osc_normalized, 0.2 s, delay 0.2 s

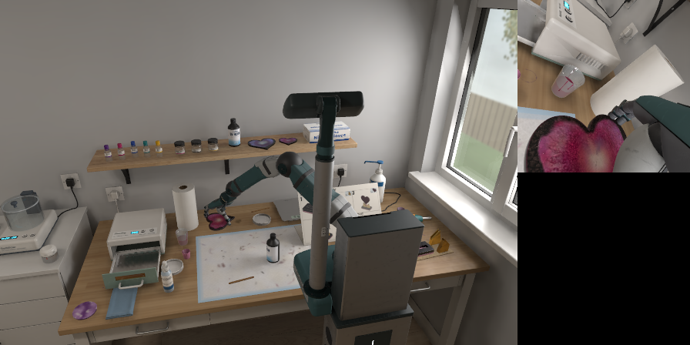R 577 453 121, 6 -5 -100, 69 72 1, 96, tips 14 -23 117, 22 116 118, 5 119 118. Base. Camera -930 514 1121, 88 -16 -45, -19 -98 -2

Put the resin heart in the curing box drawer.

[-0.312, 0.086, 0.088, -0.013, 0.018, 0.111, -1.00, 0.012, 0.000, 0.001, 0.000, 0.000, 0.000, 0.000, 0.000, 0.000, 0.000, 0.000, 0.000]
